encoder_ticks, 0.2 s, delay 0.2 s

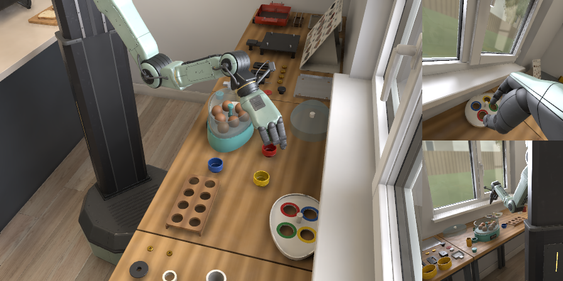R joints -21 30 88 -15 -72 45, 773 235 222, 23 28 -93, 93 -34 13, 16, tips 19 32 149, 20 80 150, 8 53 90, -13 48 80. Torso joints 728. Base. Camera 1420 -423 957, -65 42 -63, 55 83 -1
1814,2387,3048,1879,1232,2557,16,19,32,149,20,80,150,8,53,90,-13,48,80,728,0,0,2048

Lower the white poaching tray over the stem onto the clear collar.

1815,2391,3050,1879,1227,2556,16,19,32,148,20,81,150,8,52,90,-14,48,80,710,0,0,2048
